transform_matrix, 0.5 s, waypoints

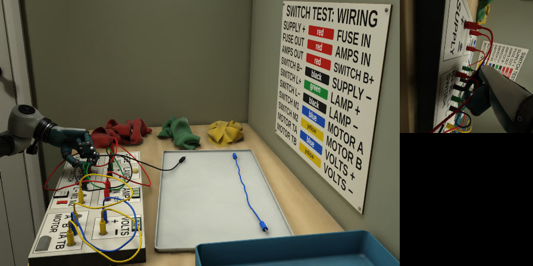R 256 -464 68, -39 -76 -53, 89 -46 0, 0, tips 14 39 106, 19 52 108, 7 45 64, -10 42 57, -22 41 52. Base. Camera -571 -1143 503, 87 38 -31, 40 -92 0
matrix: 0.243 0.889 -0.388 0.256 0.467 -0.458 -0.757 -0.464 -0.850 0.003 -0.527 0.068; gripper: 0.000; thumb: 0.014 0.039 0.106; index: 0.019 0.052 0.108; middle: 0.007 0.045 0.064; ring: -0.010 0.042 0.057; little: -0.022 0.041 0.052
base: 0.000 0.000 0.000

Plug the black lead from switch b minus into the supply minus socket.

matrix: 0.241 0.889 -0.388 0.268 0.462 -0.457 -0.760 -0.438 -0.853 0.004 -0.521 0.094; gripper: 0.011; thumb: 0.017 0.029 0.107; index: 0.017 0.066 0.108; middle: 0.007 0.044 0.074; ring: -0.010 0.040 0.065; little: -0.021 0.039 0.059
